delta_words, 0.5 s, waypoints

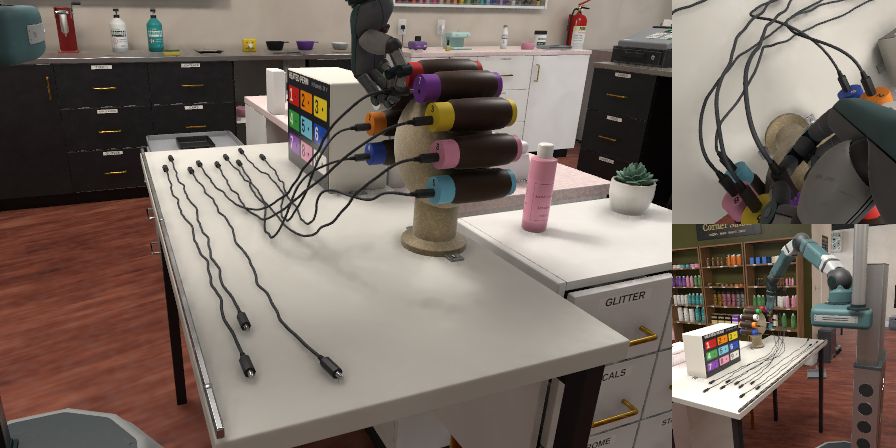R 93 115 781, 56 64 -53, -24 73 64, 1, tips 17 34 106, 18 55 109, 6 45 62. Camera 370, 1 36 93, 100 -2 0

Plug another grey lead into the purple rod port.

R right 10 down 2 away 5 tipnear 1 ccw 2 tipright 1 close 1t501510495i503486491m500500500
